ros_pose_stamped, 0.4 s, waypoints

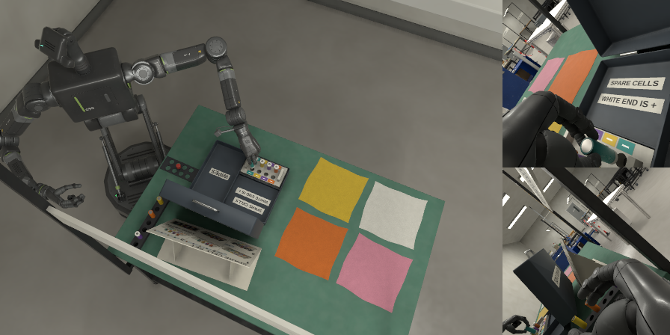R 388 -168 990, -10 99 0, 99 10 0, 36, tips 15 21 124, 24 72 125, 6 72 125, -10 40 66, -21 39 60. L 428 574 923, 12 12 -99, -98 -14 -14, 13, tips 15 -31 124, 24 -59 126, 6 -59 125, -10 -43 56, -22 -42 51. Base. Camera 1252 339 2564, -43 12 -90, 30 95 -1
right_pose: {position: {x: 0.3878, y: -0.1676, z: 0.9903}, orientation: {x: -0.474, y: -0.526, z: -0.474, w: 0.524}}
right_gripper: {position: 0.0362}
right_thumb: {thumb_x: 0.0151, thumb_y: 0.0211, thumb_z: 0.1244}
right_index: {index_x: 0.0238, index_y: 0.0725, index_z: 0.1254}
right_middle: {middle_x: 0.0064, middle_y: 0.0723, middle_z: 0.1249}
right_ring: {ring_x: -0.0098, ring_y: 0.0405, ring_z: 0.0656}
right_little: {little_x: -0.0211, little_y: 0.0388, little_z: 0.0597}
left_pose: {position: {x: 0.4282, y: 0.5739, z: 0.9231}, orientation: {x: -0.755, y: 0.651, z: -0.009, w: 0.085}}
left_gripper: {position: 0.0128}
left_thumb: {thumb_x: 0.0150, thumb_y: -0.0312, thumb_z: 0.1242}
left_index: {index_x: 0.0237, index_y: -0.0586, index_z: 0.1260}
left_middle: {middle_x: 0.0058, middle_y: -0.0594, middle_z: 0.1251}
left_ring: {ring_x: -0.0100, ring_y: -0.0432, ring_z: 0.0557}
left_little: {little_x: -0.0218, little_y: -0.0415, little_z: 0.0507}
base: {forward: 0.0000, left: 0.0000, turn_left: 0.000}

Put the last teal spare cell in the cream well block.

right_pose: {position: {x: 0.3878, y: -0.1677, z: 0.9902}, orientation: {x: -0.474, y: -0.526, z: -0.474, w: 0.524}}
right_gripper: {position: 0.0360}
right_thumb: {thumb_x: 0.0152, thumb_y: 0.0212, thumb_z: 0.1244}
right_index: {index_x: 0.0238, index_y: 0.0726, index_z: 0.1253}
right_middle: {middle_x: 0.0064, middle_y: 0.0722, middle_z: 0.1248}
right_ring: {ring_x: -0.0099, ring_y: 0.0405, ring_z: 0.0657}
right_little: {little_x: -0.0208, little_y: 0.0387, little_z: 0.0597}
left_pose: {position: {x: 0.4280, y: 0.5740, z: 0.9044}, orientation: {x: -0.755, y: 0.651, z: -0.009, w: 0.085}}
left_gripper: {position: 0.0005}
left_thumb: {thumb_x: 0.0176, thumb_y: -0.0462, thumb_z: 0.1194}
left_index: {index_x: 0.0221, index_y: -0.0484, index_z: 0.1222}
left_middle: {middle_x: 0.0058, middle_y: -0.0552, middle_z: 0.1235}
left_ring: {ring_x: -0.0101, ring_y: -0.0429, ring_z: 0.0557}
left_little: {little_x: -0.0212, little_y: -0.0411, little_z: 0.0510}
base: {forward: 0.0000, left: 0.0001, turn_left: 0.000}
